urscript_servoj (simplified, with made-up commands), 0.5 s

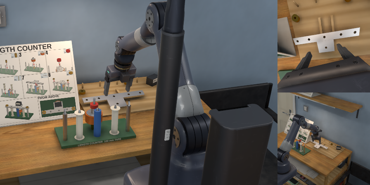R joints -4 45 76 3 45 -7, 626 45 944, 25 5 -97, 16 -99 -1, 88. Torso joints 525. Base. Camera -951 588 1805, 82 -33 -46, -35 -94 6
servoj([-0.0654, 0.7893, 1.3189, 0.0465, 0.7807, -0.1257])
rq_move(50)
set_torso([0.525])
set_base([0.000, 0.000, 0.0000])

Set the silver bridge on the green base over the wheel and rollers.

servoj([-0.0708, 0.8954, 1.2376, -0.0185, 0.7846, 0.0556])
